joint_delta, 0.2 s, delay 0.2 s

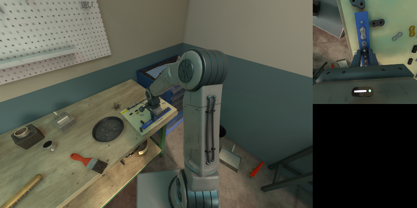R joints 4 25 22 117 -14 40 80, 487 105 40, 0 0 -100, 81 59 0, 21. Torso joints 527. Base. Camera 5 141 643, 71 -8 -70, -11 -99 0

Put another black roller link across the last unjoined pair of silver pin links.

R511483518491507528454500 B500500500
